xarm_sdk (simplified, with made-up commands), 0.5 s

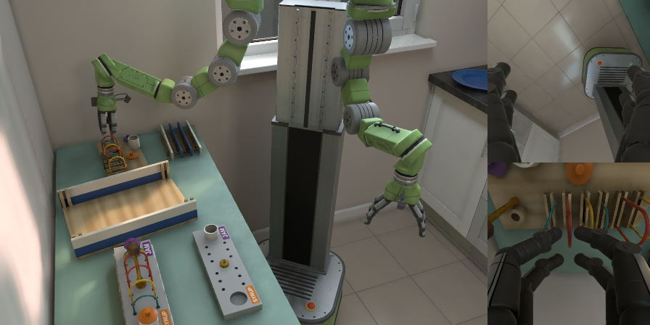R 216 -712 144, 9 -10 -99, 70 72 0, 13, tips 18 -14 147, 18 14 146, -18 14 146, -18 -14 146. L 370 377 128, 0 0 -100, 0 -100 0, 126, tips 18 74 147, 18 -74 147, -18 -74 147, -18 74 147. Base. Camera 1428 335 974, -78 -31 -55, -36 93 -1
right.set_servo_cartesian([215.7, -711.5, 144.1, -179.8, 7.7, 135.8])
right.set_gripper_position(84)
right.move_thumb(18.2, -14.5, 146.7)
right.move_index(18.4, 14.0, 146.5)
right.move_middle(-18.4, 14.2, 146.5)
right.move_ring(-18.4, -14.3, 146.4)
left.set_servo_cartesian([370.4, 376.6, 127.7, -179.9, 0.1, 0.0])
left.set_gripper_position(850)
left.move_thumb(18.4, 74.0, 146.6)
left.move_index(18.4, -74.1, 146.5)
left.move_middle(-18.4, -74.1, 146.5)
left.move_ring(-18.4, 74.1, 146.5)
base.move(0.0, 0.0, 0.0)

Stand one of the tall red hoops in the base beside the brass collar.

right.set_servo_cartesian([215.5, -709.9, 144.1, -179.8, 7.7, 135.8])
right.set_gripper_position(88)
right.move_thumb(18.2, -14.1, 146.7)
right.move_index(18.4, 14.3, 146.6)
right.move_middle(-18.4, 14.1, 146.3)
right.move_ring(-18.4, -14.6, 146.5)
left.set_servo_cartesian([370.4, 376.9, 127.6, -180.0, 0.0, 0.0])
base.move(-0.1, 0.0, 0.0)
